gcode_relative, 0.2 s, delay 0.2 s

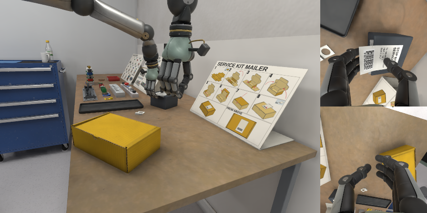R 552 -148 198, 0 0 -100, -99 -11 0, 10, tips 0 -15 145, 23 13 147, 0 13 146, -23 13 146. L 755 247 88, 26 5 -96, 94 20 27, 48, tips 0 33 145, 23 -32 147, 0 -32 147, -23 -32 147. Base. Camera 220 -528 310, 55 77 -31, 82 -57 3

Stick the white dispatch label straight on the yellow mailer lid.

T1 G91 G1 X0.0 Y0.0 Z0.0 A0.0 B0.0 C0.0 S10.3
T2 G91 G1 X0.7 Y0.3 Z3.0 A0.0 B0.0 C0.0 S48.1
